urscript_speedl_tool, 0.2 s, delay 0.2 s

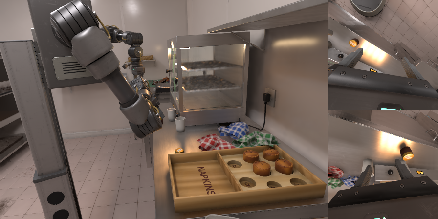R -57 355 1045, 41 87 28, -57 0 82, 67. L -179 231 1284, 0 100 0, -43 0 90, 110. Base. Camera 456, -2 30 95, 100 7 0

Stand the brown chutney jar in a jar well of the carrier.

speedl(in_tool([-0.048, 0.103, 0.073, 0.00, 0.00, 0.00]), a=5) # right
rq_move(101) # right
speedl(in_tool([0.000, 0.000, 0.000, 0.00, 0.00, 0.00]), a=5) # left
rq_move(0) # left
set_base([0.000, 0.000, 0.00])
